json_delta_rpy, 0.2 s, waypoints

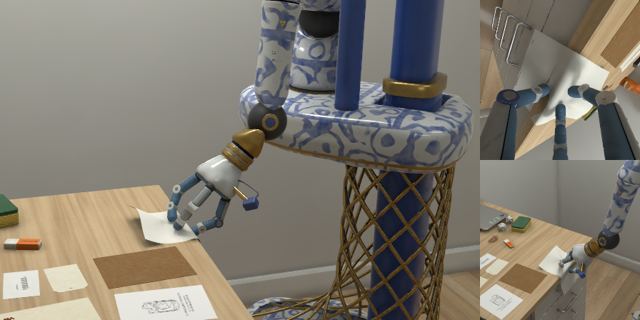R 129 521 765, 47 47 -75, 53 53 66, 33, tips 0 -27 146, 19 12 145, -19 13 145. Camera -562 1726 1362, 41 -86 -32, -90 -44 2

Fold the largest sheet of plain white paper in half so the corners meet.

{"arm": {"position": {"x": 1.0, "y": -0.6, "z": 0.3}, "rotation": {"roll": -2.1, "pitch": 1.7, "yaw": 0.0}, "grip": 0.20, "thumb": {"thumb_x": 0.0, "thumb_y": 2.7, "thumb_z": -0.8}, "index": {"index_x": -0.7, "index_y": -1.8, "index_z": -0.1}, "middle": {"middle_x": 0.2, "middle_y": -1.5, "middle_z": 0.0}}}
